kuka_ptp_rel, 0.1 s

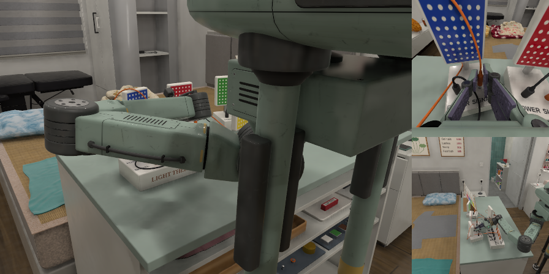R joints -51 96 93 134 153 81 -95, 784 -89 927, 91 2 -42, 3 -100 2, 11. Torso joints 617. Base. Camera -124 407 1272, 74 -57 -36, -61 -79 1

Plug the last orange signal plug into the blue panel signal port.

PTP_REL {A1 -0.05, A2 -0.08, A3 0.09, A4 0.36, A5 0.14, A6 0.28, A7 -0.16}
GRIP(0.0)
